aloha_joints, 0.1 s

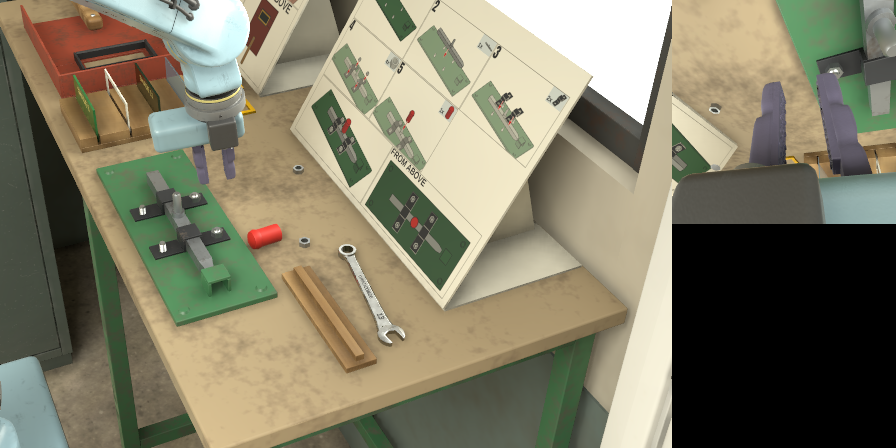R joints -62 18 -38 113 0 56 100, 441 223 993, 9 4 -100, -98 17 -8, 21. Torso joints 459. Camera 111 -741 1667, 36 72 -60, 90 -43 2
[-1.075, 0.322, -0.669, 1.965, 0.005, 0.983, 1.751, 0.28, 0.459]

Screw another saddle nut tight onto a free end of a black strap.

[-0.954, 0.300, -0.573, 1.971, -0.021, 0.935, 1.373, 0.28, 0.459]
